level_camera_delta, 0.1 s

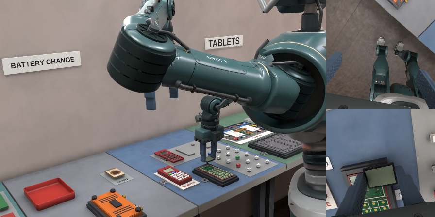R 151 531 1245, -5 100 2, 80 3 61, 43. L -8 190 809, 1 100 0, 45 0 89, 110. Base. Camera 1401, -1 26 97, 100 4 0

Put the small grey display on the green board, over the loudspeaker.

R496502472499500501498 L500500500 B500500500
